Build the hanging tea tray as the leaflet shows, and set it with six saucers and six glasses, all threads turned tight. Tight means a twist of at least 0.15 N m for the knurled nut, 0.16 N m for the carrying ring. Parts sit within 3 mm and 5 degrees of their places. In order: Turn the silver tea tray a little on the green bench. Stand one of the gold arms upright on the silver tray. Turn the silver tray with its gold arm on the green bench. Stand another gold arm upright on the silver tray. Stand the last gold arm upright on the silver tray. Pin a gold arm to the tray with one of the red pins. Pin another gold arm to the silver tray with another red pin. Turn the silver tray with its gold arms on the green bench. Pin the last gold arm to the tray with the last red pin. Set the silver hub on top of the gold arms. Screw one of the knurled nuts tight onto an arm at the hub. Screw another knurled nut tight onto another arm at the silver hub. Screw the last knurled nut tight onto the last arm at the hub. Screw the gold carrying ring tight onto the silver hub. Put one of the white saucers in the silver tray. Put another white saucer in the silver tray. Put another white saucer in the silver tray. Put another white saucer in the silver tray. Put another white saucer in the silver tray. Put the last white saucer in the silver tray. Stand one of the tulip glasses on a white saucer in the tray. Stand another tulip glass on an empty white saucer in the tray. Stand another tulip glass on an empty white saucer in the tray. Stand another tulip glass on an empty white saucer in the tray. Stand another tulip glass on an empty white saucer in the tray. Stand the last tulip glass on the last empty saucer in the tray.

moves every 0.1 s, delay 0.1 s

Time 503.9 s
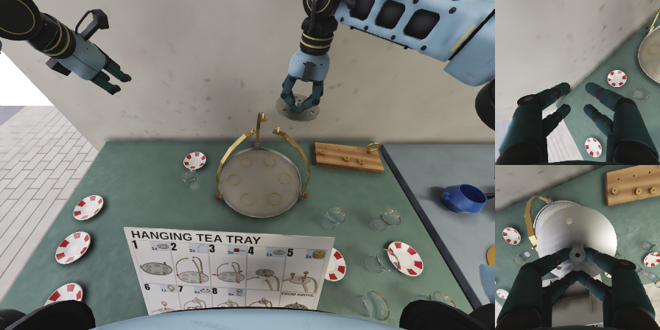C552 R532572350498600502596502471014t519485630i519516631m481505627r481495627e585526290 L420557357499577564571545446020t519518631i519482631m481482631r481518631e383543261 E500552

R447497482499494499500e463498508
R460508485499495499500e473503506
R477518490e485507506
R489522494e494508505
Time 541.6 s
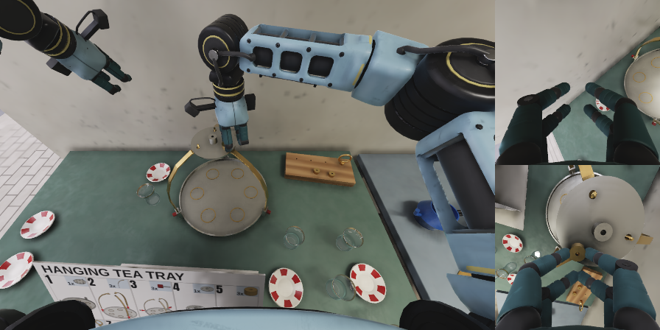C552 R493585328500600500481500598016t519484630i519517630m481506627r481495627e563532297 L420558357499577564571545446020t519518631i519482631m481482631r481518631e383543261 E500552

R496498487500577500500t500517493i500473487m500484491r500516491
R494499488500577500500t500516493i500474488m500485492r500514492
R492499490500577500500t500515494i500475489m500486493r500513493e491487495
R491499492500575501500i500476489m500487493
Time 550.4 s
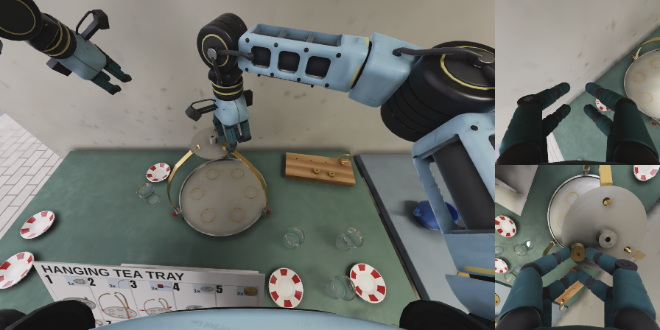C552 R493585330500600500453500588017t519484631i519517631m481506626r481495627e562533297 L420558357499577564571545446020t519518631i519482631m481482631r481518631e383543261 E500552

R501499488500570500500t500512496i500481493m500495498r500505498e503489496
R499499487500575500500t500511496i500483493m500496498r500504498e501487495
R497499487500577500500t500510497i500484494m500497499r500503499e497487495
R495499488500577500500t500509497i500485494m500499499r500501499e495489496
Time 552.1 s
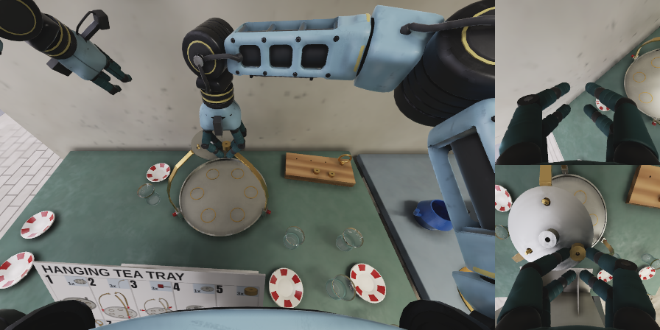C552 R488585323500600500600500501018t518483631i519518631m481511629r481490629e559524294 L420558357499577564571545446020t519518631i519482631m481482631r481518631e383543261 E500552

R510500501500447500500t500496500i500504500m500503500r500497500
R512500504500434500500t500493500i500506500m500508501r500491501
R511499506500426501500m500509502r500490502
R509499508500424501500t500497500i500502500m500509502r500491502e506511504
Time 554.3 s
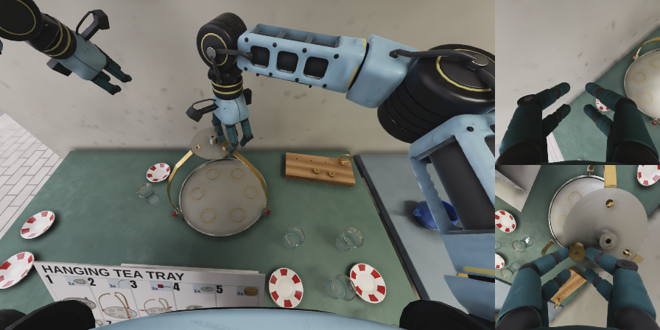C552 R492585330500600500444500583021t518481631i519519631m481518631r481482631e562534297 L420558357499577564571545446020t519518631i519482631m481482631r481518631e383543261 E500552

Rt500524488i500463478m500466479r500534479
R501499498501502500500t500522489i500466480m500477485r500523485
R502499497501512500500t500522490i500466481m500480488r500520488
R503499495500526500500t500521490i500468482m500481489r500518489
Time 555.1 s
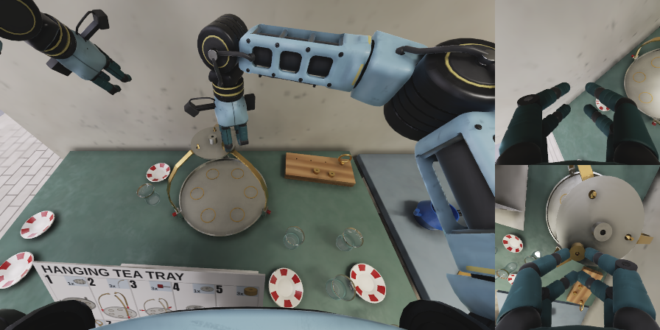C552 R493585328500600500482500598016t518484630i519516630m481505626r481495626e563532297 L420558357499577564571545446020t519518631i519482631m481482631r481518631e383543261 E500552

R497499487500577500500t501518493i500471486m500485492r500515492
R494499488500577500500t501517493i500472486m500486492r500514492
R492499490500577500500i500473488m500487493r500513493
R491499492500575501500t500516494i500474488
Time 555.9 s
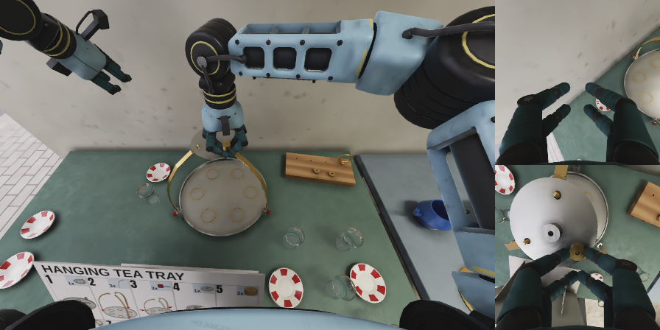C552 R489585323500600500599500515017t519483630i519517631m481506627r481495627e560525294 L420558357499577564571545446020t519518631i519482631m481482631r481518631e383543261 E500552

Ri500478490m500491495r500509495
Rt500513495m500491496r500509496
Ri500479491m500492496r500508496
Ri500480491
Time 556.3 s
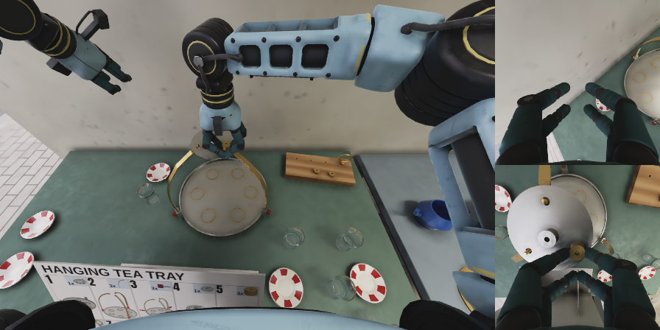C552 R489585323501600500600499500017t518483630i519517631m481506627r481494627e559524294 L420558357499577564571545446020t519518631i519482631m481482631r481518631e383543261 E500552

R502499499500493500500t500506498i500490496m500496498r500504498
R504499499500482500500t501500500i500499500m500499500r500501500
R507499500500465501500t500498500i500502500m500502500r500498500
R509499502500447501500t500496500i500504500m500504500r500496500
R511500504500434500500t499494500i500505500m500510501r500490501
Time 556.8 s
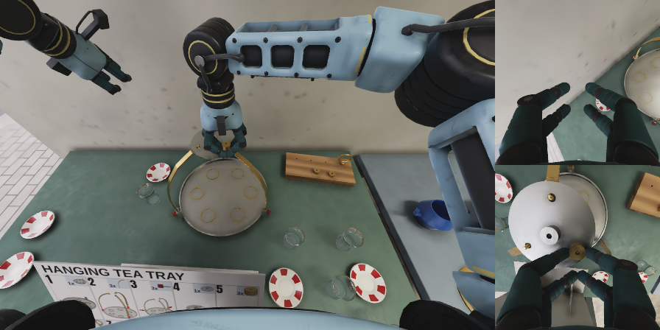C552 R489585323500600500599500517020t519482631i519518631m481507628r481493627e560525294 L420558357499577564571545446020t519518631i519482631m481482631r481518631e383543261 E500552

R510500506500427500500t500494500m500512502r500488502
R509500508500424500500t500498500m500511503r500489503
R508500510500423500500i500501500m500508503r500492503e503512504
R505499510500423500500m500505502r500495502e500510503
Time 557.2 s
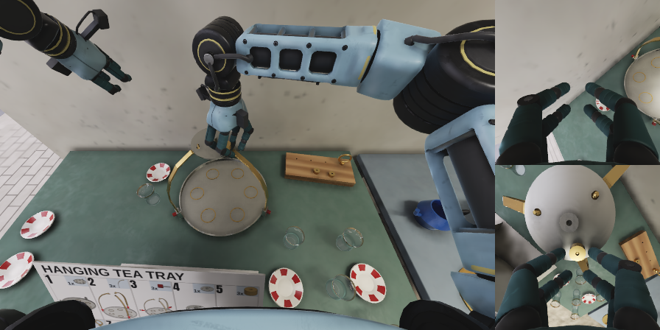C552 R492585325500600500559500581031t518476631i519523631m481518629r481483629e563529296 L420558357499577564571545446020t519518631i519482631m481482631r481518631e383543261 E500552

R503500510500423500500e497509503
R500499510500429500500
R499500508500440500500m500501500r500499500
R499500505500458500500m500501500r500499500
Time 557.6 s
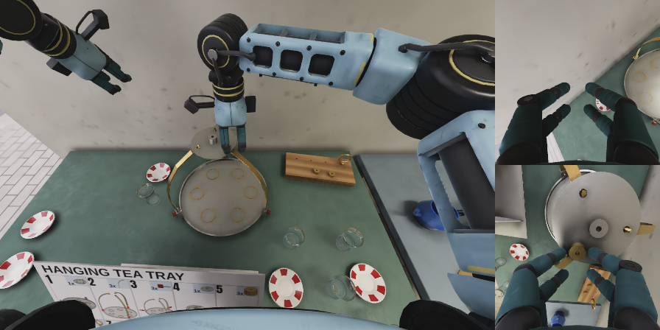C552 R493585328500600500478500598030t519477631i519523631m481522631r481478631e563532297 L420558357499577564571545446020t519518631i519482631m481482631r481518631e383543261 E500552

R500500502500476500500
hold
hold
R501499499
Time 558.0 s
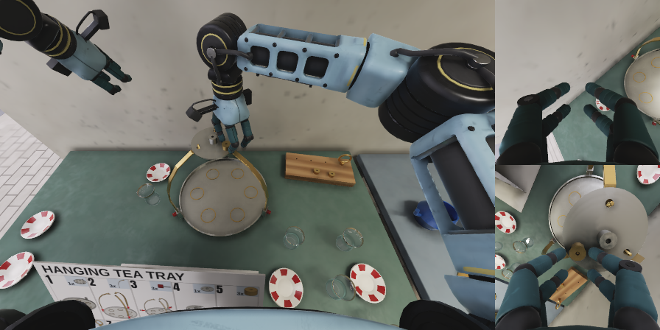C552 R492585330501600500444501583030t519477631i519523631m481523631r481477631e562534297 L420558357499577564571545446020t519518631i519482631m481482631r481518631e383543261 E500552

hold
Rt500504500i500495500m500495500r500505500
hold
Ri500495500
Rt500504500i500495500m500495500r500504500
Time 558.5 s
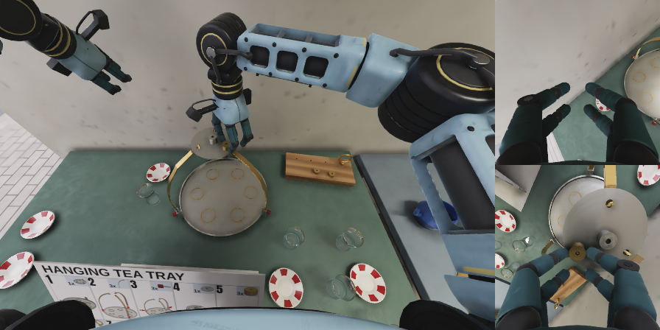C552 R492585330501600500444501583023t519480631i519520631m481519631r481481631e562534297 L420558357499577564571545446020t519518631i519482631m481482631r481518631e383543261 E500552

Rt500504500r500503500
Rt500502500i500499499m500499500r500501500
Rt500508497i500484494m500486495r500514495
Rt500517492i500471485m500474486r500526486
R501500498500502501500t500520490i500466481m500471483r500529483
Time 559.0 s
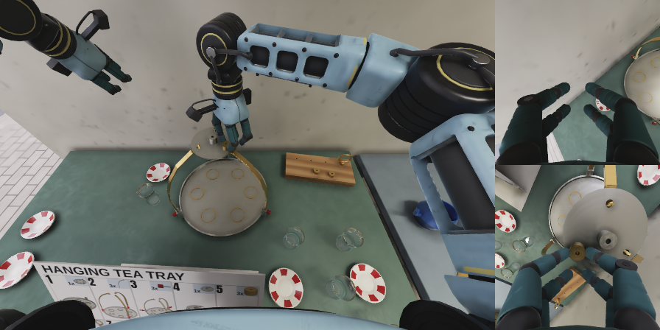C552 R492585330501600500444500583018t519483630i519517631m481511629r481489629e562534297 L420558357499577564571545446020t519518631i519482631m481482631r481518631e383543261 E500552

R502499497501512501500t500517492i500470484m500483489r500518489
R503499495501526500500t500517493i500471486m500484492r500516492
R503499492500545500500i500472486m500485492r500515492
R503499489500560500500
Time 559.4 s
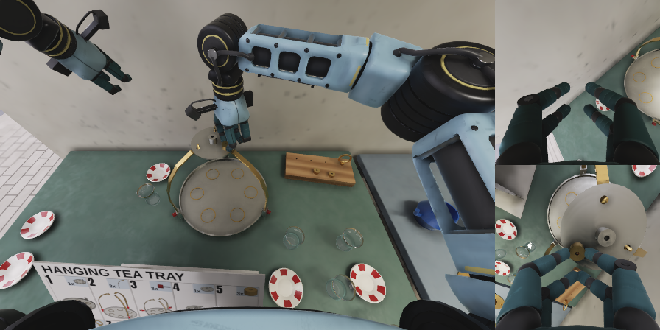C552 R493585329500600501458500591017t518483630i519516631m481505627r481495627e562533297 L420558357499577564571545446020t519518631i519482631m481482631r481518631e383543261 E500552

R501499487500570500500t500516494i500473487m500486492r500514492e502489496
R499499487500575500500i500474488m500487493r500514493
R497499487500577500500t500515494r500513493
R494499488500577501500i500475489m500488494r500512494
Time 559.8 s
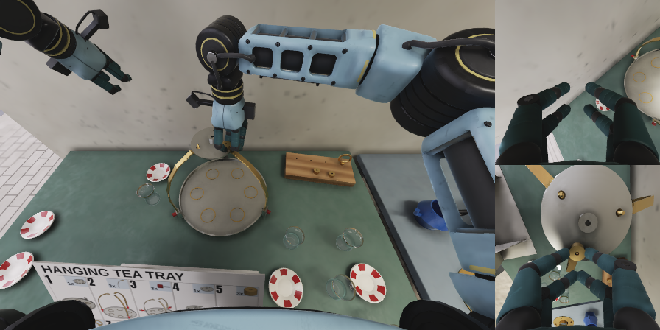C552 R493585326501600500533499594017t518483630i519516631m481505627r481494627e563530296 L420557357499577564571545446020t519518631i519482631m481482631r481518631e383543261 E500552

R492499490500577501500t500515495i500476489
R491499492500575501500t500514495m500489494e490487495
R492499495500565500500r500511494
R493499497500552500500t501513495i500478490m500490495r500510495
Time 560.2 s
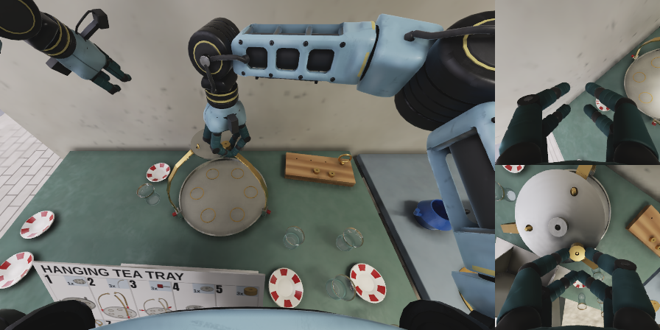C552 R490585323500600500593500537017t518483630i519516631m481506627r481494627e562527295 L420557357499577564571545446020t519518631i519482631m481482631r481518631e383543261 E500552

R496499498500533500500i500479491m500491496r500509496
Rt501512496m500492496r500508496
Ri500480492
Rt500511496r500508496
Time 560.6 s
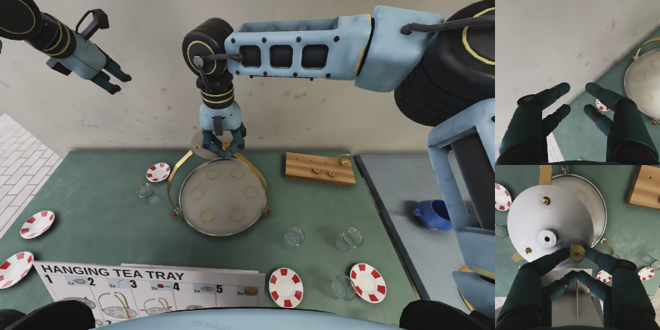C552 R489585323501600500600499501017t519483630i519516631m481506627r481494627e559524294 L420557357499577564571545446020t519518631i519482631m481482631r481518631e383543261 E500552

Ri500481492m500493497r500507497
Ri500481493
R502499499500494500500t500506499i500490497m500497499r500503499
R504499499500484500500t501500500i500499500m500500499r500500499
R506499500500468500500t500498500i500502500m500502500r500498500
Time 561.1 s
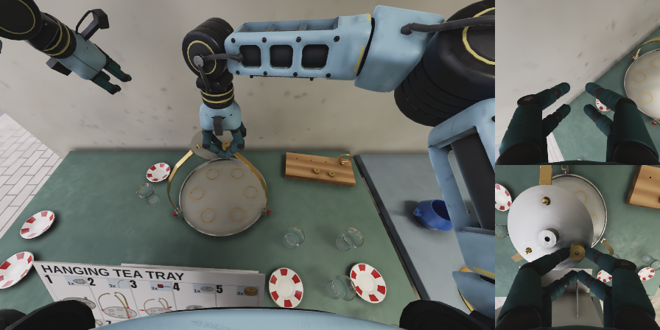C552 R489585323501600500600499504018t519482631i519517631m481506628r481494628e559524294 L420557357499577564571545446020t519518631i519482631m481482631r481518631e383543261 E500552

R509499501500452500500t500496500i500504500m500504500r500496500
R510499503500440500500t499494499i500505499m500510501r500490501
R510500504500434501500t499494500i500505499m500512502r500488502
R509500506500432500500t500498501i500503500m500511503r500489503
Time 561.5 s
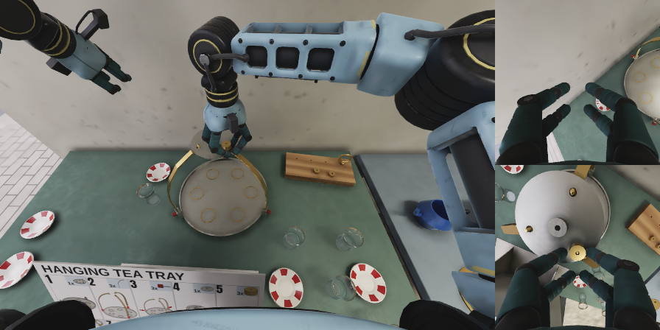C552 R491584324501600500585499553027t519477630i519521631m481512628r481488628e562526295 L420557357499577564571545446020t519518631i519482631m481482631r481518631e383543261 E500552

R508500508500431500500i500501500m500508502r500492502e504509503
R506499509500430500500t500502500
R504500510500430500500m500503501r500497501
R502500509500436500500
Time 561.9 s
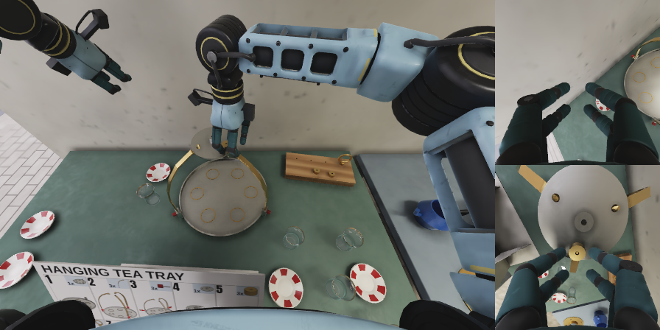C552 R493585326500600500523500597030t519477631i519523631m481521630r481479630e563530296 L420557357499577564571545446020t519518631i519482631m481482631r481518631e383543261 E500552

R501500507500447500500
R500500504500462500500
R500499502
hold
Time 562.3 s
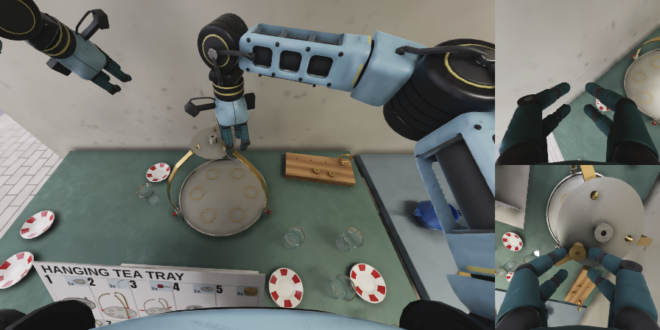C552 R493585329500600500467500594030t518477631i519523631m481523631r481477631e563533297 L420558357499577564571545446020t519518631i519482631m481482631r481518631e383543261 E500552

R501499499500497500500
hold
hold
hold
hold
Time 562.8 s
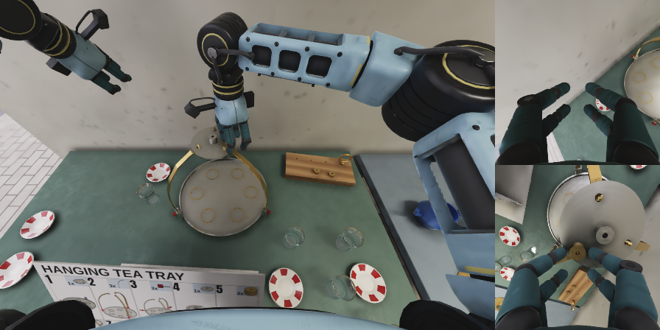C552 R493585329500600500462500593030t518477631i519523631m481523631r481477631e562533297 L420557357499577564571545446020t519518631i519482631m481482631r481518631e383543261 E500552

hold
hold
R501500500500492500500
R500500501500486500500
R500500501500486500500
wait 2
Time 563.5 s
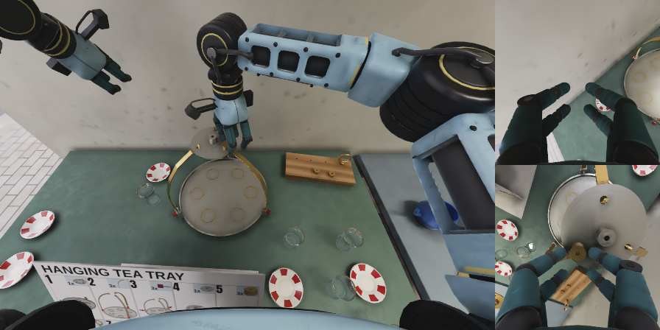C552 R493585330501600500452500588030t518477631i519523631m481523631r481477631e562534297 L420557357499577564571545446020t519518631i519482631m481482631r481518631e383543261 E500552

hold
hold
Rt500505500i500494500m500494500r500506500
Rt500503500i500496499m500496499r500504499
Rt500510496i500483494m500483494r500517494
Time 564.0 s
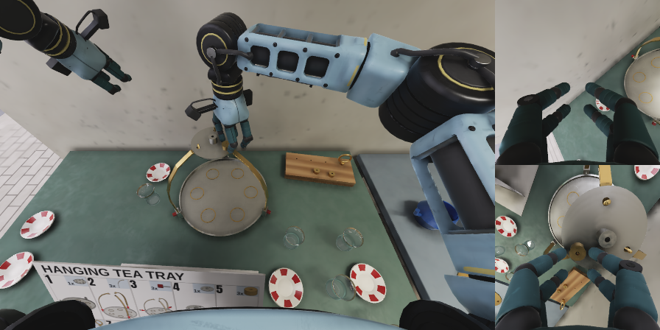C552 R493585330501600500450500586028t518478631i519523631m481522631r481478631e562534297 L420557357499577564571545446020t519518631i519482631m481482631r481518631e383543261 E500552

Rt500504500i500495500m500495500r500505500
Rt500499501i500502501
Rt500497501m500501502r500499502
Rt500505498i500491497m500494498r500506498
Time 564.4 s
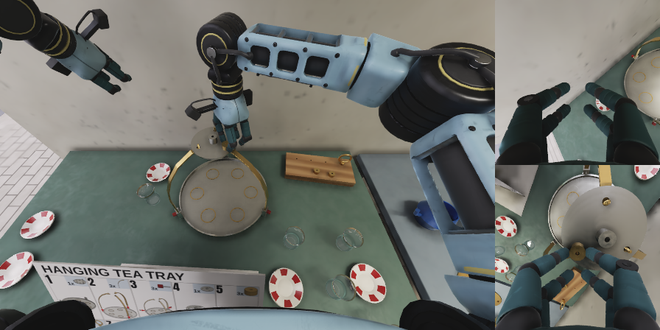C552 R493585330501600500450500586021t518481631i519519631m481514630r481486630e562534297 L420557357499577564571545446020t519518631i519482631m481482631r481518631e383543261 E500552

Rt500517493i500474489m500478489r500522489
Rt500525488i500463479m500467479r500533479
Rt500525488i500463477m500471480r500529480
hold
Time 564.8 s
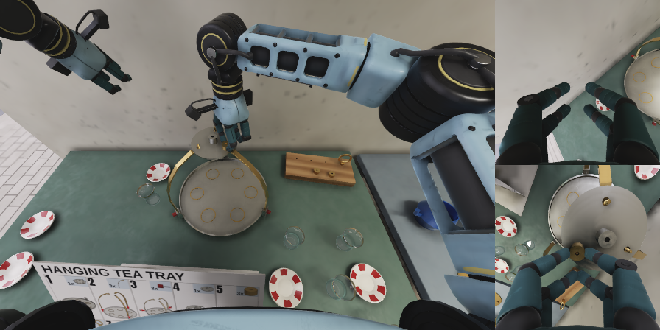C552 R493585330501600500450500586016t518484630i519516630m481505627r481495627e562534297 L420557357499577564571545446020t519518631i519482631m481482631r481518631e383543261 E500552

Ri500463477
R501499498500501501500
R502499498500508501500t500524488
R503499497500516500500
R504499496500522500500
R503499495500525500500
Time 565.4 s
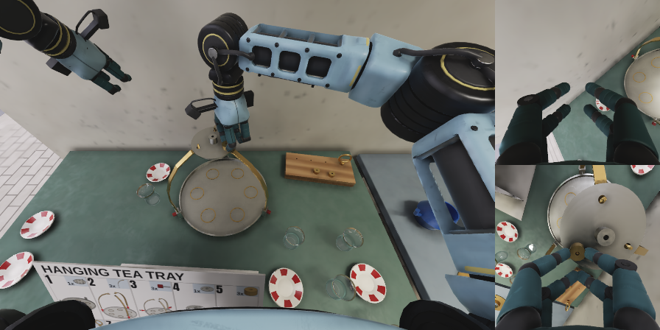C552 R493585329500600500459500591016t518484630i519516630m481505627r481495627e562534297 L420557357499577564571545446020t519518631i519482631m481482631r481518631e383543261 E500552

R503499494500526500500
R502499494500527500500
R502499494500527500500
R502499494500527500500e500494498
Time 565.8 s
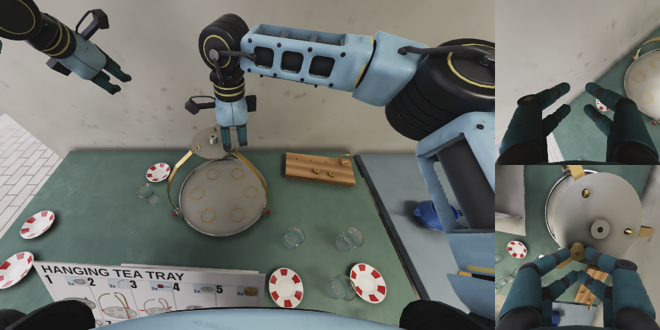C552 R493585328500600500483500599016t518484630i519516630m481505627r481495627e564533297 L420558357499577564571545446020t519518631i519482631m481482631r481518631e383543261 E500552

R501499494500526500500
R501499494500526500500
R501499494500526500500
R500499495500527500500
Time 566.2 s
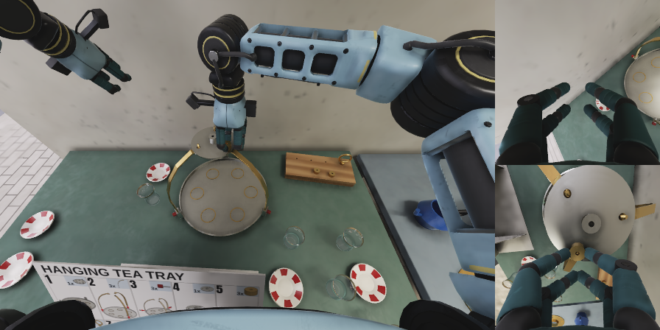C552 R493585327500600500517500599016t518484630i519516630m481505627r481495627e564531296 L420557357499577564571545446020t519518631i519482631m481482631r481518631e383543261 E500552

R500499495500527500500
R499499495500526500500
R499499495500526501500
R499499495500526501500
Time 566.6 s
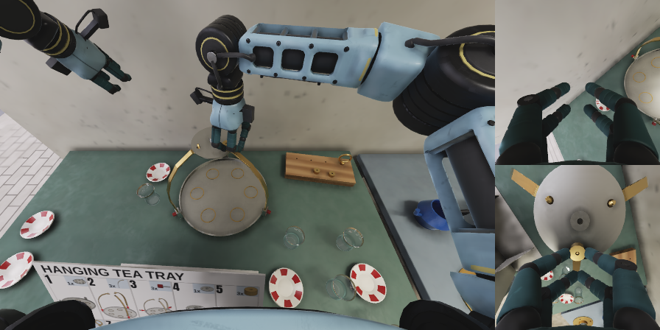C552 R493585325501600500545500589016t518484630i519516630m481505627r481495627e564529296 L420557357499577564571545446020t519518631i519482631m481482631r481518631e383543261 E500552

R499499495500527500500
R499499495500527500500
R498499495500526500500
R498499496500526500500
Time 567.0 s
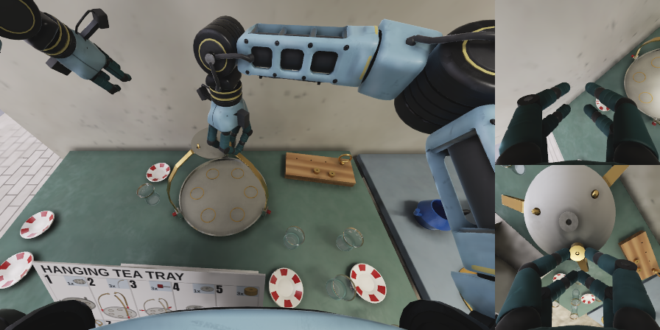C552 R492585324501600500570500572016t518484630i519516630m481505627r481495627e563528295 L420557357499577564571545446020t519518631i519482631m481482631r481518631e384543261 E500552

R498499496500526500500
R497499496500527500500e495494498
R497499497500527501500e495493498
R497499497500526501500
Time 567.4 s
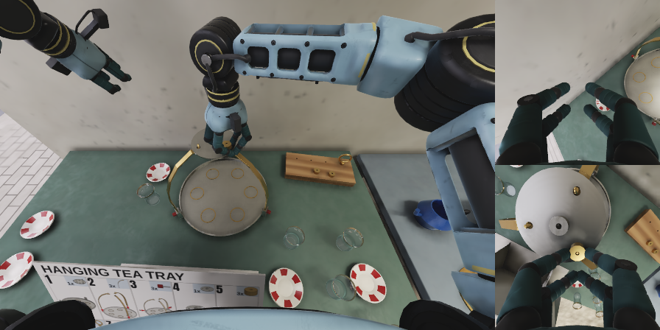C552 R491585323501600500588499548016t518484630i519516630m481505627r481495627e562527295 L420557357499577564571545446020t519518631i519482631m481482631r481518631e383543261 E500552

R497499497500526500500
R497499498500526500500
R497499498500526500500
R497499498501525500500
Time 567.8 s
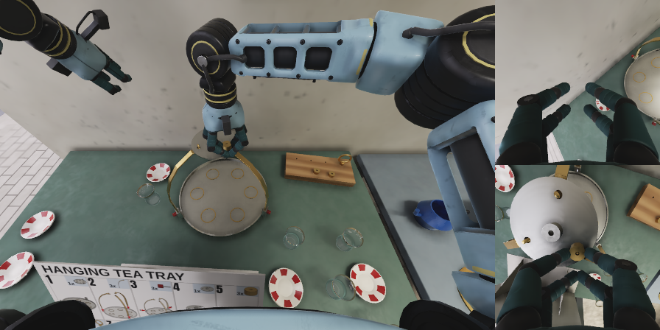C552 R490585323501600499597500524016t518484630i519516630m481505627r481495627e561525294 L420558357499577564571545446020t519518631i519482631m481482631r481518631e383543261 E500552

R498499498501518500500
hold
hold
hold
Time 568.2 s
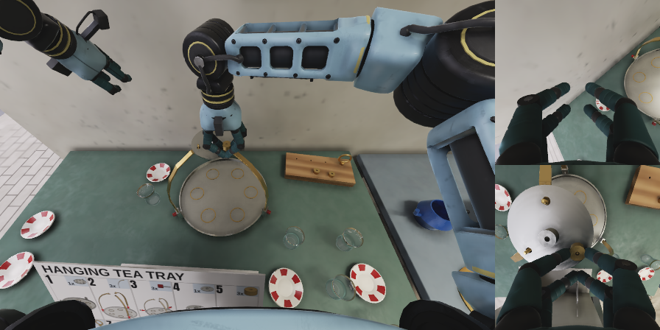C552 R489585323501600500600499501016t518484630i519516630m481505627r481495627e560524294 L420558357499577564571545446020t519518631i519482631m481482631r481518631e383543261 E500552

hold
R503499499500490501500t500519492i500470484m500479487r500520487
R505499499500477501500t500506498i500489496m500493496r500507496
R508499500500459500500t500499500i500501500m500501500r500499500
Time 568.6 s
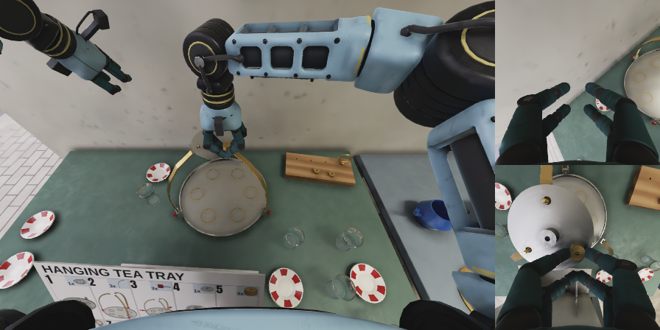C552 R489585323500600500600500506016t518484630i519516630m481505627r481495627e560525294 L420558357499577564571545446020t519518631i519482631m481482631r481518631e383543261 E500552

R510499502500445500500t500497500i500503500m500503500r500497500
R510499504500436500500t500496500i500505500m500505500r500496500
R510500506500432500500
R508500507500431500500e504510503
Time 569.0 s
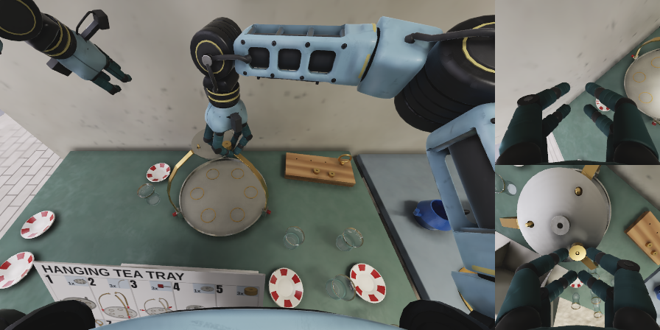C552 R491585324500600500585500553023t518480630i519520631m481508628r481492627e562527295 L420558357499577564571545446020t519518631i519482631m481482631r481518631e383543261 E500552

R507500508500430500500m500509502r500491502e502509503
R505499509500430500500t500499501m500510503r500489503
R503499509500432500500i500501500m500510503r500489503
R501499508500441500500t500499501m500507502
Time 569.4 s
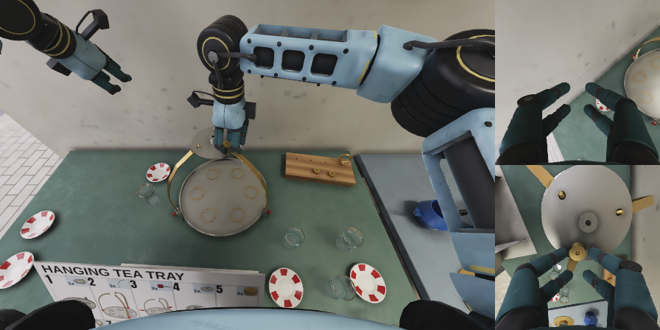C552 R493585326500600500523500597027t518478630i519522631m481515629r481485629e564530296 L420558357499577564571545446020t519518631i519482631m481482631r481518631e383543261 E500552

R501500506500454500500r500496501
R500500504500471500500r500497501
hold
Rm500501500
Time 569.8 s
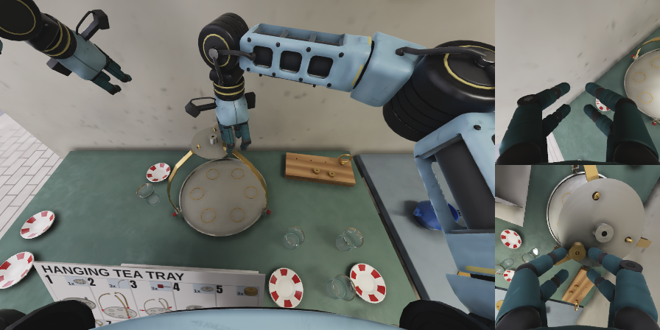C552 R493585329500600500467500594029t518477631i519523631m481522631r481478631e563533297 L420558357499577564571545446020t519518631i519482631m481482631r481518631e383543261 E500552

hold
hold
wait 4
R502499497500508500500
R502499496500514500500
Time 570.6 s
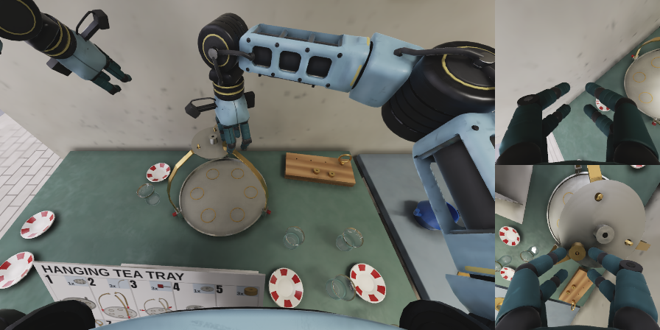C552 R493585329501600500463500593029t518477631i519523631m481523631r481477631e563533297 L420558357499577564571545446020t519518631i519482631m481482631r481518631e383543261 E500552

R502499496500514500500
hold
R501500498
hold
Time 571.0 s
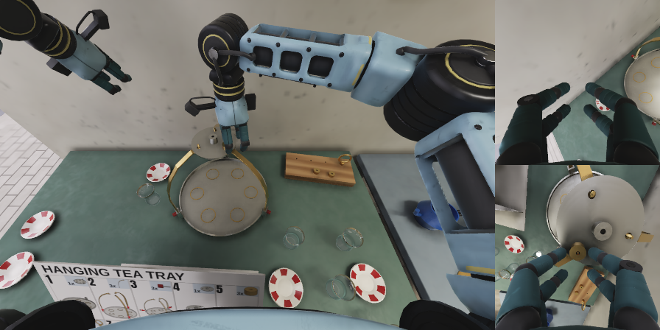C552 R493585329501600500475500597029t518477631i519523631m481523631r481477631e563533297 L420558357499577564571545446020t519518631i519482631m481482631r481518631e383543261 E500552

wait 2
Rt500510500i500489500m500490500r500511500
Rt500507498i500491498m500491498r500510497
Rt500504500i500497500m500497500r500504500
Ri500501500m500496500r500504500
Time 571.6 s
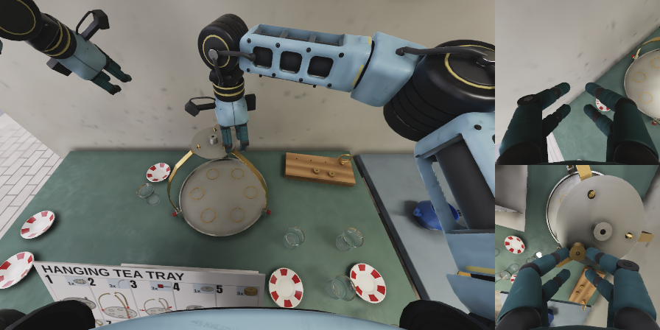C552 R493585329501600500475500597020t518483631i519519631m481517631r481483631e563533297 L420558357499577564571545446020t519518631i519482631m481482631r481518631e383543261 E500552

Rt500499500
hold
Rt500507498i500490497m500493497r500508497
Rt500518493i500475489m500479489r500522489
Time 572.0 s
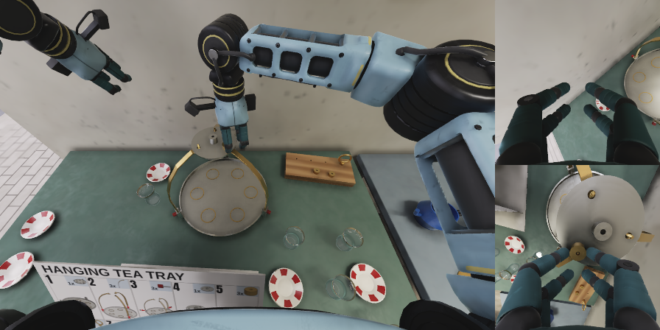C552 R493585329501600500475500597022t518481631i519520631m481514631r481487631e563533297 L420558357499577564571545446020t519518631i519482631m481482631r481518631e383543261 E500552

Rt500526487i500463479m500468479r500532478
Rt500526486i500462476m500472480r500528479
Ri500462476m500473482r500527481
Rt500525487
R501499498500505501500
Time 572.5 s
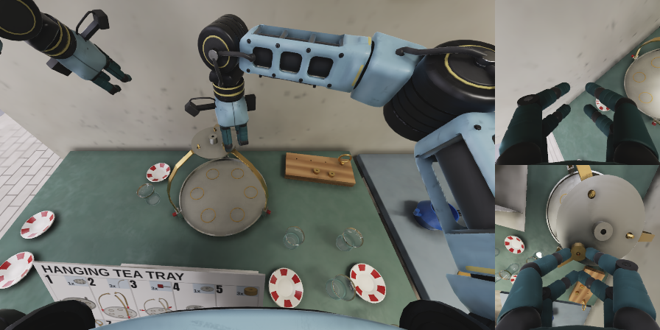C552 R493585329501600500475500597016t518485630i519517631m481505627r481496627e563533297 L420558357499577564571545446020t519518631i519482631m481482631r481518631e383543261 E500552

R502499497500513501500r500526481
R502499496500520500500
R502499496500524500500
R502499495500526500500
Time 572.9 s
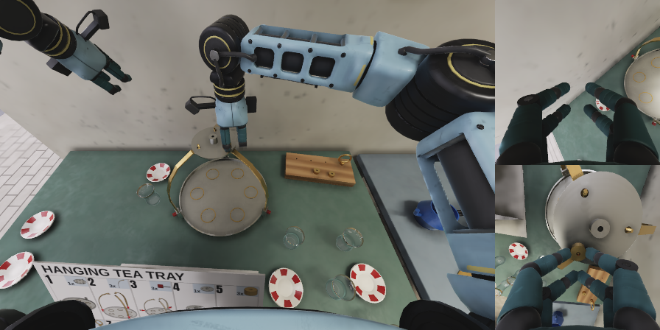C552 R493585328500600500489500599016t518485630i519518631m481505627r481495627e564533297 L420558357499577564571545446020t519518631i519482631m481482631r481518631e383543261 E500552

R501498495500527500500
R501498495500527500500e499494498
R500499495500527500500e498494498
R500499494500527500500e499494498
